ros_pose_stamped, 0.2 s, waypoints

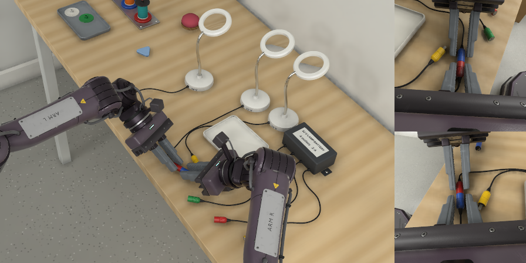R 641 -173 16, 18 81 -56, 98 -21 0, 19. L 650 -132 15, -17 -75 -64, -98 22 0, 13. Camera -186 -461 1106, 64 21 -74, 36 -93 4
right_pose: {position: {x: 0.6413, y: -0.1727, z: 0.0158}, orientation: {x: -0.688, y: -0.553, z: -0.365, w: 0.295}}
right_gripper: {position: 0.0188}
left_pose: {position: {x: 0.6504, y: -0.1322, z: 0.0154}, orientation: {x: 0.567, y: -0.706, z: 0.266, w: 0.331}}
left_gripper: {position: 0.0133}

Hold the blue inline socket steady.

right_pose: {position: {x: 0.6416, y: -0.1723, z: 0.0154}, orientation: {x: -0.689, y: -0.553, z: -0.365, w: 0.293}}
right_gripper: {position: 0.0000}
left_pose: {position: {x: 0.6524, y: -0.1183, z: 0.0153}, orientation: {x: 0.567, y: -0.706, z: 0.266, w: 0.331}}
left_gripper: {position: 0.0000}
